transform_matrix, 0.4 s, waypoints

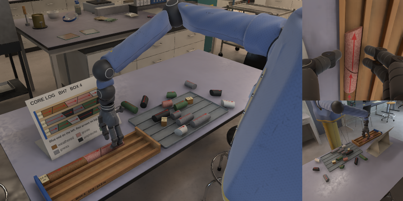R 734 -88 76, 0 0 -100, -94 35 0, 48, tips 0 -36 176, 15 35 178, -15 34 178. Base. Camera 101 650 857, 42 -75 -51, -87 -49 0
matrix: -0.348 -0.937 0.005 0.734 -0.937 0.348 0.001 -0.088 -0.002 -0.004 -1.000 0.076; gripper: 0.048; thumb: 0.000 -0.036 0.176; index: 0.015 0.035 0.178; middle: -0.015 0.034 0.178
base: 0.000 0.000 0.000

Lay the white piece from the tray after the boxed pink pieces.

matrix: -0.348 -0.938 -0.005 0.680 -0.938 0.348 0.004 -0.155 -0.002 0.007 -1.000 0.111; thumb: 0.000 -0.035 0.176
